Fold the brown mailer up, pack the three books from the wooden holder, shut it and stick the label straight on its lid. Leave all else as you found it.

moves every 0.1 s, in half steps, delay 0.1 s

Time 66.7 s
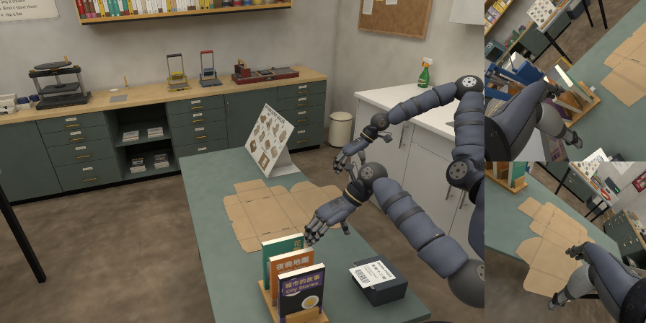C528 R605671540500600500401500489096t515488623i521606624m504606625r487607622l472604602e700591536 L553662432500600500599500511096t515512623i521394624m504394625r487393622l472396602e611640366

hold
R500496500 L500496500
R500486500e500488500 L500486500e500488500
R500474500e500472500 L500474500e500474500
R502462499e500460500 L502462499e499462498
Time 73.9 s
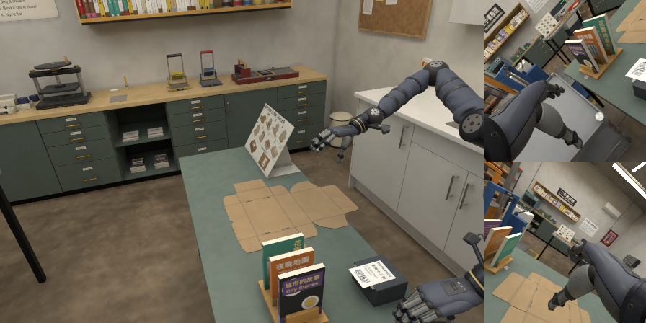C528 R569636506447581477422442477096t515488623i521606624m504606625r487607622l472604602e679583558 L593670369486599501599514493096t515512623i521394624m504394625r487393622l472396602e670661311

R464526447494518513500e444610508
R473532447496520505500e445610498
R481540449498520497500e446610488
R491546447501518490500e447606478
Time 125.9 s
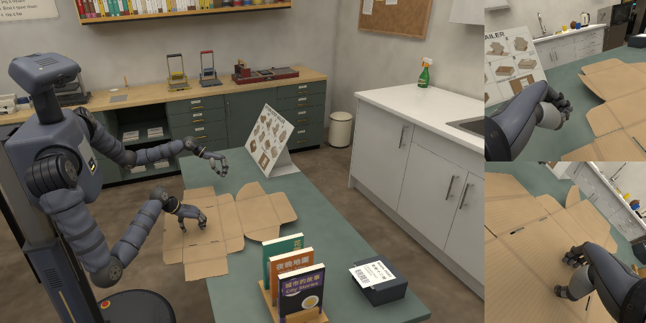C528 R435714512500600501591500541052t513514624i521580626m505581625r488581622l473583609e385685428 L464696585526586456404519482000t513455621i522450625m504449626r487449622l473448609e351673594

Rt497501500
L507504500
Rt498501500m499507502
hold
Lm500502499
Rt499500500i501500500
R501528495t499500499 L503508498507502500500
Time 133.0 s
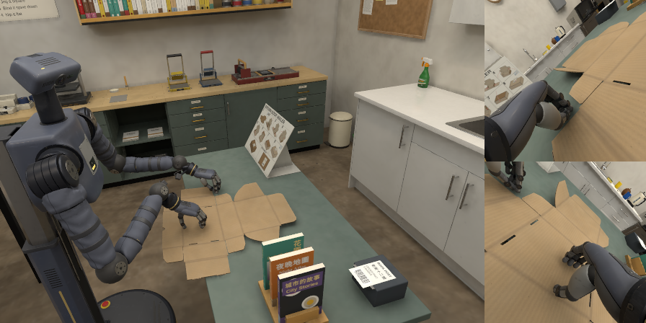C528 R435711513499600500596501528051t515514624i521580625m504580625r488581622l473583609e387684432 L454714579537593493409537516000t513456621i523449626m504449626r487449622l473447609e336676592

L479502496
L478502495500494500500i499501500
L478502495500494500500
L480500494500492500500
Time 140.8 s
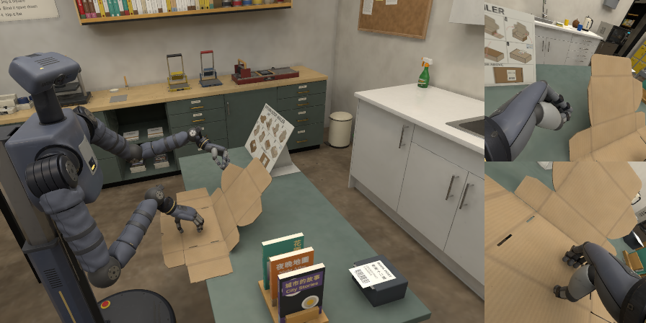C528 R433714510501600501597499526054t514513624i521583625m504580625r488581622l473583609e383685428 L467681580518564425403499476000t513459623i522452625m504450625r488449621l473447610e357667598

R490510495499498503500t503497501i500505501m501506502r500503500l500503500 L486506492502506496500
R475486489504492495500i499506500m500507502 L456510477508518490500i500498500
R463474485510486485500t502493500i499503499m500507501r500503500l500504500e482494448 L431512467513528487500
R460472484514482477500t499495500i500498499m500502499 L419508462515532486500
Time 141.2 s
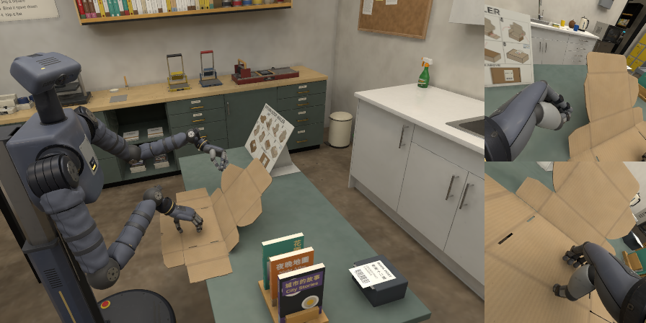C528 R431713509503600502596497528059t517512625i521587626m505585627r488583622l473585609e381685426 L463683578516565426402503481000t513459623i522452625m504450625r488449621l473447610e354668599

R462484483517482474500t498498499m500499498r500502500 L416510462514532485500
R466492486517482474500t498500500r500501500 L419512462514532485500
R467494487518480475500r500501500l500501500 L426514463515532486500t501499499
R467494487518480475500 L432514464515530486500i501498500
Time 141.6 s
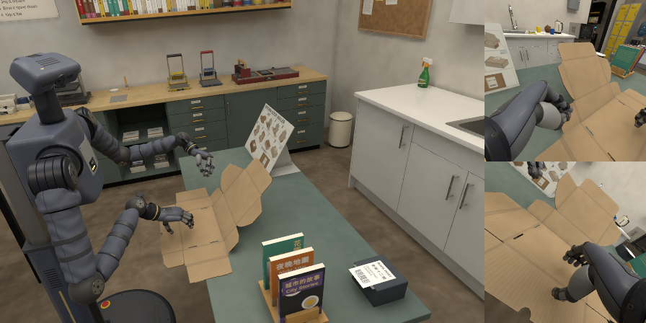C528 R424708506520597514589475539063t516508624i521585625m504586625r488586622l473587609e375682411 L445685570507573432401515505000t513459623i521452625m504450625r488449621l473447610e340670600

R467494485517482474500t500499500i500501500r500501500 L445516463514530485500
R467494485518482473500 L466516462515528482500t501499500i501497501
R467494485518480473500m500501500r500501500l500501500e471466445 L484518461516528481500
R469496484517480474500e473466451 L495518461516526481500
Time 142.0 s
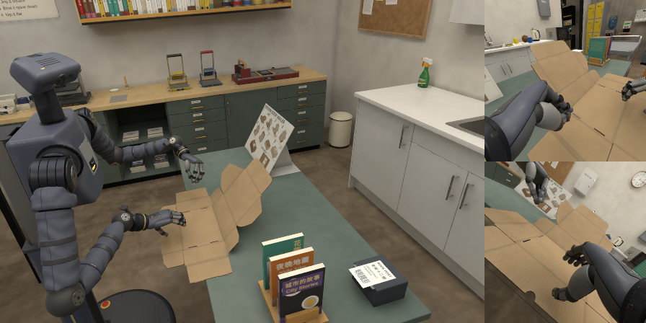C528 R417706503536588531576454546063t515508625i521586625m504586625r488586622l472588609e368676397 L433688562502580440407524529000t513459622i522452625m504450625r488449621l473447610e333670600

R470498485517480474500i500501500r500501500e471470459 L501520462518526480500
R468498486517482474500e475474466 L503518463518524480500i500499500
R468500486517482474500t500499500m500501500r500501500 L506518464518524480500
R470506485517482474500 L508520463518524480500
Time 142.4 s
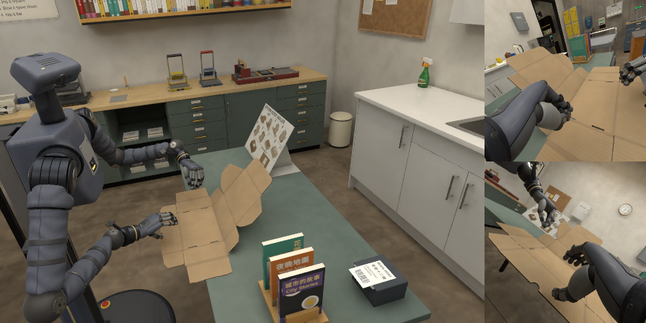C528 R411705501546575547558434548064t515507624i521587625m504586625r487587622l472590609e363669388 L433693555504587450419532549000t513459622i522451625m504450625r488449621l473447610e335672598

R474530488516482476500 L507522461518524480500
R482560490515488479500 L509524460518524480500
R490560495512492486500 L511530456518526480500
R495530499 L513540448517526478500
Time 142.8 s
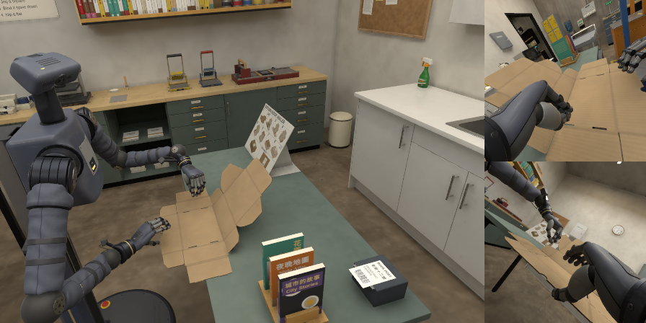C528 R405711498552561560540420546065t515507624i521587625m504587625r487588622l472589609e366667385 L435697547510592462435535567000t513459623i522452625m504450625r488449621l473447610e340674595

L514552450515520482500
R498500501 L513564460511514487500
R523500507 L509564476507508491500
R567500518 L504554491
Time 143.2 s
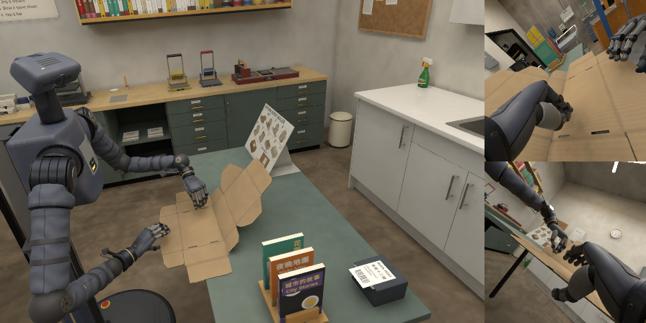C528 R405715498552557563537418544065t515507624i521587625m504587625r487588622l472589609e368668387 L438708537516594470451534580000t513459623i522452625m504450625r488449621l473447610e345677590

R579488523495506503500 L499536498
R547468516488516512500 Lt501496499i500501500m501503499r500501500
R518458510483522518500 Lt503486494i499508496m501506497r500502499l500501499
R512460509482522520500t499502500e417518522 L496520500t505476488i498515492m501509495r500503498
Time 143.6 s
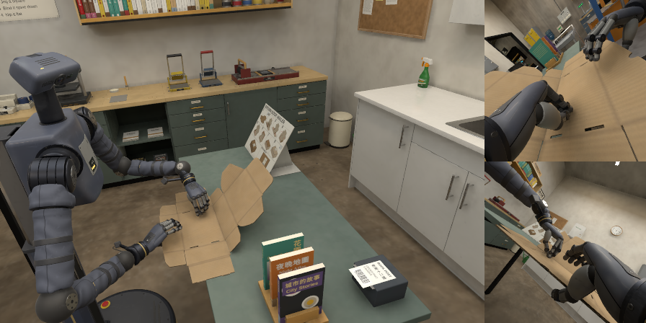C528 R416712501553562558542421545068t516504624i521587625m504587625r487588622l472589609e369671390 L439714536519594470453535581000t513456621i522450625m504449625r488449621l473447610e345678587

R517468509482522520500t499503500 Lt505476488m501510495r500503499
R520474509482522520500t499504500 Lm501509496
R521478511481520523500t500505500 Lt507477489i503516493
R522482510480518526500t500506501
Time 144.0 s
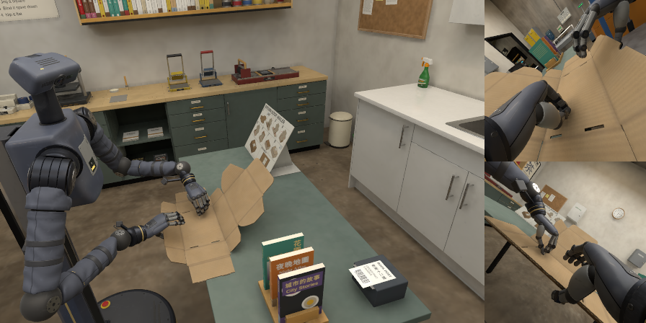C528 R419706502551576540560435546069t515503624i521587625m504587625r487588622l472589609e357675395 L439714536519594470453535581000t510453620i517450625m504449625r488453620l473448609e345678587

R524488509482518527500 Lt508477489
R526490508482518527500t500506501 Li501517492
R527492510484516528500t501506501 Lt507477489
R528494511484516528500
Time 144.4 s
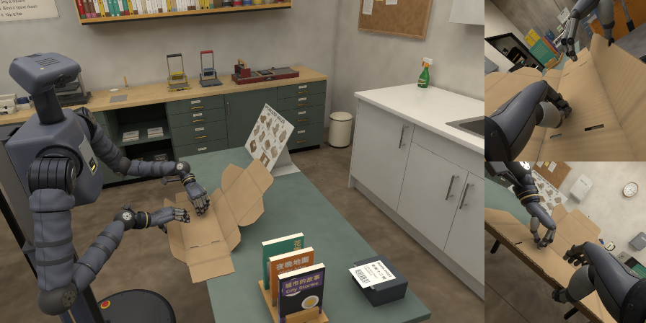C528 R423703503540589524577454544067t514505624i521587625m504587625r487588622l472589609e362680404 L439714536519594471453535581000t512452621i519450625m504448625r488453620l473448609e345678587

R530496510484518528500t502505500
R531498509485518530500t502505500
R533502508485516530500e544516569 Lt506482490i499515494m501509497
R535502507485516530500e547510570 Lt504490494i500510496m500506498r500499500
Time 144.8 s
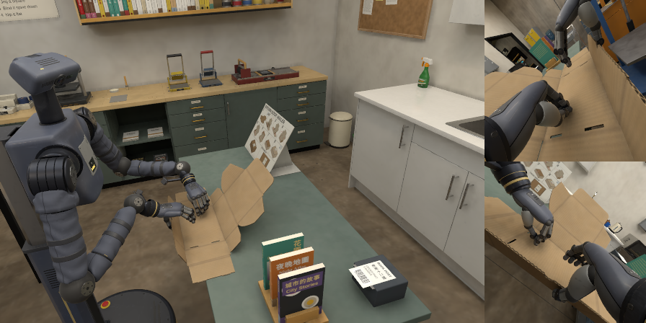C528 R428702505522597511589475538066t514506624i521587625m504587625r487588622l472589609e369685417 L439714536519594471453535581000t512451621i521450625m504448625r488453620l473448609e345678587

R528512504491516528500t502500501i500505500m500505500r500505500l500505498e533506555 Lt503498498i502506498m500504499r500498501l500499500
R515530498500514528500t502499501
R503546493506510525500t502496501i500508500m500508500r500508500l500507497 Lt504486493i498511495m501507498r500499500
R499552494507506519500t501496500r500505500 Lt505477488i497515492m501509496r500502499
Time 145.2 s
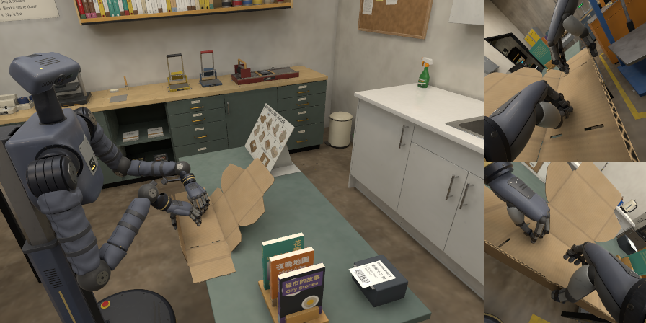C528 R431705505502600505595496530073t515503625i521591625m504591625r487592622l472593608e375686427 L439714536519594470453535581000t513453621i523451625m503448625r488451621l473447609e345678587

R500550496505504513500t501495500i500505500m500505500r500505500l500504498
R498546497502502511500t500497500l500502499 Lt506478489i498515492m502509496
R501536497501502506500t500498500l500501500 Li499515493
R501528497t499500500i500496500m500496500r500496500l500497502 Lm502510496
